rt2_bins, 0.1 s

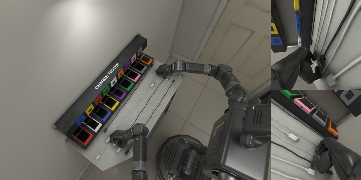R 493 -385 -1, 0 0 -100, 99 -17 0, 5, tips 17 32 106, 18 61 108, 6 43 74, -10 40 66, -21 39 60. L 550 217 4, 8 70 -71, -99 11 0, 11, tips 17 -29 107, 17 -66 108, 6 -43 74, -10 -40 66, -21 -39 60. Base. Camera 347 313 1049, 22 -42 -88, -89 -45 -1

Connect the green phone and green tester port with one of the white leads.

0 129 128 126 128 128 128 241 128 128 128 128 128 128 128 128 128 128 128 128 128 128 128 128 128 126 128 128 128 225 128 128 128 128 128 128 128 128 128 128 128 128 128 128 128 128 128 128
